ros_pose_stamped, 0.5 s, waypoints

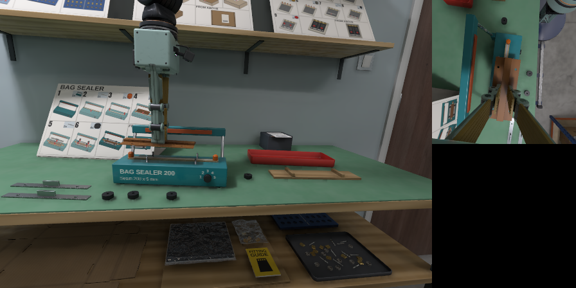R 617 -451 134, 2 0 -100, 13 99 0, 20. Base. Camera 541 101 237, -14 -96 -23, -99 13 4
pose: {position: {x: 0.6168, y: -0.4505, z: 0.1343}, orientation: {x: 0.067, y: 0.998, z: 0.000, w: 0.009}}
gripper: {position: 0.0195}
base: {forward: 0.0000, left: 0.0000, turn_left: 0.000}

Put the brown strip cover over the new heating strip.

pose: {position: {x: 0.5820, y: -0.4525, z: 0.1089}, orientation: {x: 0.066, y: 0.998, z: 0.001, w: -0.001}}
gripper: {position: 0.0106}
base: {forward: -0.0001, left: 0.0000, turn_left: 0.000}
